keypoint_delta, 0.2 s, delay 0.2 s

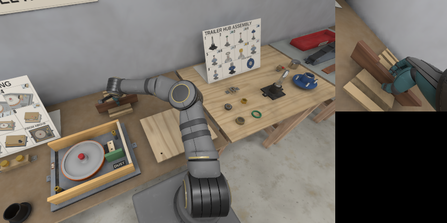R -263 631 579, 0 100 0, -41 0 91, 26, tips 13 20 104, 17 58 105, 3 59 105. Base. Camera 1483, 0 78 63, 100 0 0

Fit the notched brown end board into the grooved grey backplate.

R500500500495500510504500490t500505500i500494500m500494500
